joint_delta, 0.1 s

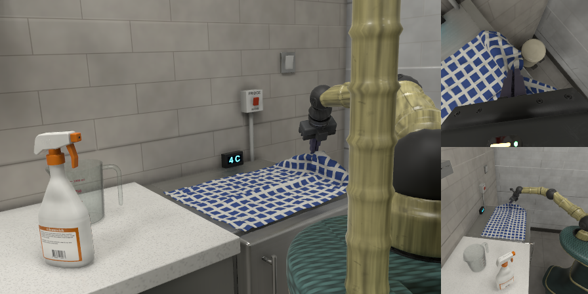R joints 30 78 72 51 92 -54 -159, 838 -121 102, 55 -9 -83, 3 -99 12, 3. Torso joints 682. Camera -432 353 401, 97 -11 -21, -13 -99 -5

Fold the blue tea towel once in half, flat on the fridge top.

R487466522532501427518499 T501
